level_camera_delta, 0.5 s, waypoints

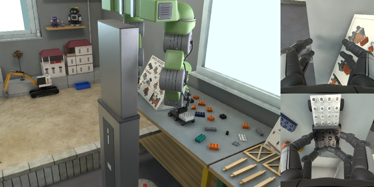R 261 721 1442, 0 100 1, -87 0 -50, 57, tips 18 -37 146, 18 36 146, -18 6 140, -18 -5 140. L -60 719 1812, 0 100 0, 86 0 52, 72, tips 18 44 147, 18 -44 146, -18 -43 147, -18 43 147. Base. Camera 798, 1 40 92, 100 -2 0

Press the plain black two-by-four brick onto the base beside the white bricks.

R499509503500500500485t500532490i500455483m500488494r500512494 L500500500500501500499t500500500i500500500m500500500r500500500 B500500500
